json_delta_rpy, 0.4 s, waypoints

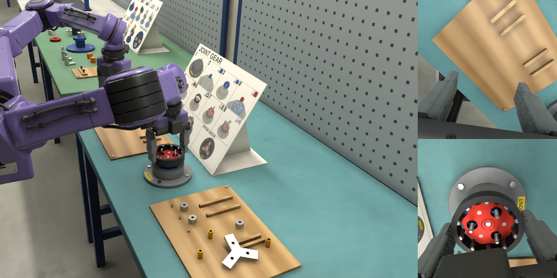R 473 -107 925, 0 0 -100, -99 -17 0, 91. L 403 173 992, 0 0 -100, 66 -76 0, 76. Base. Camera 134 -986 1490, 41 77 -48, 90 -44 6

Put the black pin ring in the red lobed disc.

{"right": {"position": {"x": 0.0, "y": 0.0, "z": -14.0}, "rotation": {"roll": 0.1, "pitch": -0.2, "yaw": 0.5}, "grip": 0.89}, "left": {"position": {"x": -0.9, "y": 0.0, "z": -0.2}, "rotation": {"roll": 0.1, "pitch": -0.4, "yaw": 0.0}}, "base": {"forward": 0.1, "left": 0.0, "turn_left": 0.0}}
